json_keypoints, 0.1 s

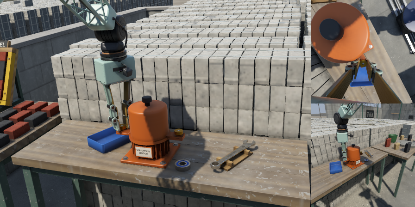R 1015 48 917, 0 0 -100, -79 61 0, 27. Camera -12 -505 1402, 87 35 -34, 35 -93 -7
{"arm": {"points": [1015.3, 47.9, 1037.0, 1034.2, 33.3, 917.1, 996.6, 62.2, 917.0]}}

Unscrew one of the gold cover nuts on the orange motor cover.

{"arm": {"points": [1015.5, 47.7, 1037.1, 1025.1, 44.5, 917.1, 1006.0, 50.6, 917.1]}}
